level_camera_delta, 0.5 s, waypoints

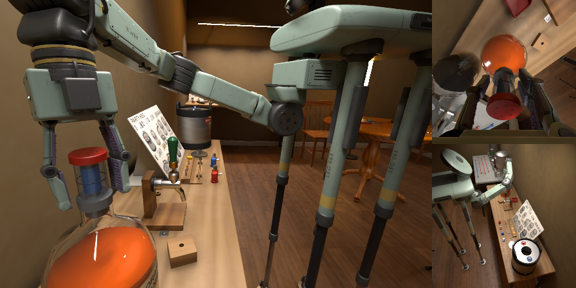R -163 143 253, 13 99 -12, 69 0 72, 56. Base. Camera 403, 1 29 96, 100 -3 0

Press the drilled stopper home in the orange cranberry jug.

R500504500500500501477 B500500500
